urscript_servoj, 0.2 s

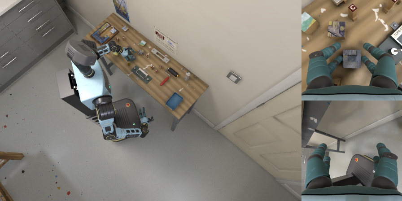R joints -20 12 5 72 85 -62 27, 300 -174 692, 33 77 -54, 36 -63 -69, 112, tips 19 -66 131, 19 66 131, -19 66 131, -19 -66 131. L joints -41 20 20 125 43 -52 65, 358 334 856, 61 -17 -78, -27 -96 0, 51, tips 19 34 131, 19 -33 131, -19 -32 131, -19 32 131. Torso joints 785. Base. Camera 277 -616 2324, 6 32 -95, 94 -33 -5
servoj([-0.3534, 0.2153, 0.0830, 1.2555, 1.4901, -1.0789, 0.4737]) # right
rq_move(0) # right
set_thumb([0.019, -0.066, 0.131]) # right
set_index([0.019, 0.066, 0.131]) # right
set_middle([-0.019, 0.066, 0.131]) # right
set_ring([-0.019, -0.066, 0.131]) # right
servoj([-0.7189, 0.3443, 0.3413, 2.1761, 0.7486, -0.8999, 1.1342]) # left
rq_move(138) # left
set_thumb([0.019, 0.034, 0.131]) # left
set_index([0.019, -0.033, 0.131]) # left
set_middle([-0.019, -0.032, 0.131]) # left
set_ring([-0.019, 0.032, 0.131]) # left
set_torso([0.785])
set_base([0.000, 0.000, 0.0000])

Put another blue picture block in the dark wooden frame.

rq_move(134) # left
set_thumb([0.019, 0.035, 0.131]) # left
set_index([0.019, -0.034, 0.131]) # left
set_middle([-0.019, -0.022, 0.131]) # left
set_ring([-0.019, 0.023, 0.131]) # left
